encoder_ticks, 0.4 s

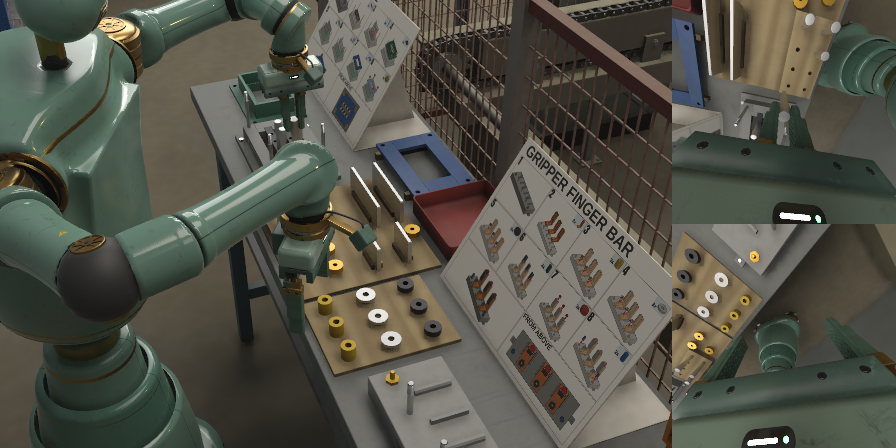R joints 121 49 -105 104 -109 109 -152, 472 -246 219, -1 0 -100, -17 -99 1, 110. L joints 93 61 -72 127 142 -127 45, 384 258 195, 1 -1 -100, -91 -41 -1, 15. Torso joints 331. Base. Camera 606 -1144 1041, -8 79 -61, 100 9 -2
3420,2603,850,3231,804,3283,319,110,3105,2747,1226,3488,3659,600,2562,15,331,0,0,2048

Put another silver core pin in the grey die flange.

3421,2603,850,3231,804,3283,320,110,3078,2956,1272,3479,3686,583,2357,0,331,0,0,2048
